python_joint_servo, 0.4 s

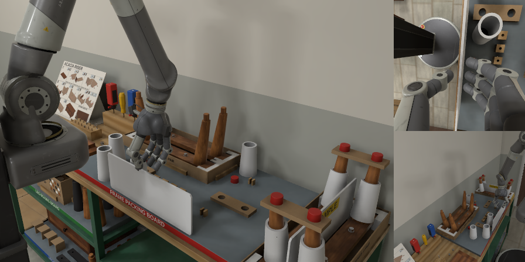R joints 9 18 -7 140 6 39 -47, 350 -44 980, -14 16 -98, 99 12 -12, 22, tips 0 -24 176, 30 21 178, 0 21 178, -30 21 178. Torso joints 857. Base. Camera -206 -923 1515, 60 70 -39, 75 -66 0
arm.servo_j([0.158, 0.309, -0.114, 2.449, 0.112, 0.676, -0.813])
arm.gripper.move(0.022)
arm.move_thumb(0.000, -0.024, 0.176)
arm.move_index(0.030, 0.021, 0.178)
arm.move_middle(0.000, 0.021, 0.178)
arm.move_ring(-0.030, 0.021, 0.178)
torso.move(0.857)
base.move(0.000, 0.000, 0.000)

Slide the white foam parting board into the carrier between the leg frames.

arm.servo_j([0.169, 0.353, -0.101, 2.447, 0.145, 0.627, -0.824])
arm.move_middle(0.000, 0.022, 0.178)
